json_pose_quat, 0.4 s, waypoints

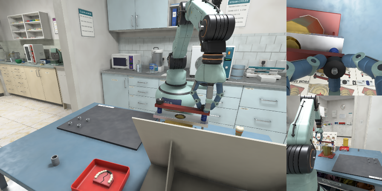R 555 228 1059, 1 1 -100, 39 92 1, 25, tips 0 -21 146, 18 10 146, -17 10 146. Base. Camera 1072 222 1262, -86 -39 -32, -41 91 0
{"arm": {"position": [0.555, 0.228, 1.059], "rotation": [0.003, 0.197, 0.980, 0.007], "gripper": 0.025, "thumb": [0.000, -0.021, 0.146], "index": [0.018, 0.010, 0.146], "middle": [-0.017, 0.010, 0.146]}, "base": [0.000, 0.000, 0.000]}

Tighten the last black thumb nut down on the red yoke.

{"arm": {"position": [0.555, 0.228, 1.061], "rotation": [0.002, 0.595, 0.804, 0.007], "gripper": 0.011, "thumb": [0.000, -0.010, 0.141], "index": [0.001, 0.002, 0.137], "middle": [-0.001, 0.001, 0.137]}, "base": [-0.001, 0.000, 0.000]}
